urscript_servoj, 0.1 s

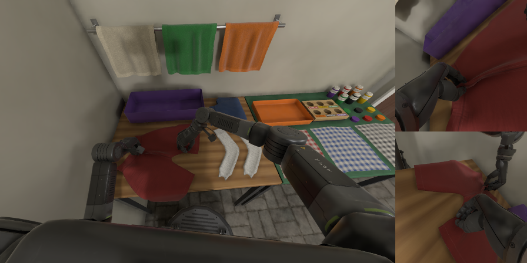R joints 65 4 -88 59 104 -63 -75, 421 93 798, 0 0 -100, -48 88 0, 3, tips 15 38 124, 21 56 125, 4 56 125, -12 56 122, -28 59 109. L joints -7 13 14 118 14 -75 2, 383 341 799, 1 0 -100, -99 -15 -1, 0, tips 15 -41 123, 26 -54 126, 4 -56 126, -13 -49 122, -28 -50 109. Torso joints 335. Base. Head 5 52. Camera 73 8 1418, 60 5 -80, 9 -100 0
servoj([1.1261, 0.0735, -1.5356, 1.0235, 1.8195, -1.0919, -1.3147]) # right
rq_move(248) # right
set_thumb([0.015, 0.038, 0.124]) # right
set_index([0.021, 0.056, 0.125]) # right
set_middle([0.004, 0.056, 0.125]) # right
set_ring([-0.012, 0.056, 0.122]) # right
set_little([-0.028, 0.059, 0.109]) # right
servoj([-0.1200, 0.2294, 0.2429, 2.0527, 0.2503, -1.3079, 0.0409]) # left
rq_move(255) # left
set_thumb([0.015, -0.041, 0.123]) # left
set_index([0.026, -0.054, 0.126]) # left
set_middle([0.004, -0.056, 0.126]) # left
set_ring([-0.013, -0.049, 0.122]) # left
set_little([-0.028, -0.050, 0.109]) # left
set_torso([0.335])
set_base([0.000, 0.000, 0.0000])
set_head([0.0874, 0.9055])

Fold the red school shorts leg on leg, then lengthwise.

servoj([1.1265, 0.0696, -1.5348, 1.0164, 1.8211, -1.0978, -1.3218]) # right
rq_move(247) # right
set_thumb([0.015, 0.037, 0.125]) # right
set_ring([-0.012, 0.057, 0.122]) # right
set_little([-0.028, 0.060, 0.109]) # right
servoj([-0.1258, 0.2291, 0.2452, 2.0568, 0.2517, -1.3081, 0.0411]) # left
set_thumb([0.019, -0.072, 0.107]) # left
set_index([0.019, -0.035, 0.117]) # left
set_middle([0.005, -0.045, 0.120]) # left
set_ring([-0.013, -0.048, 0.121]) # left
set_base([0.000, 0.000, -0.0001])
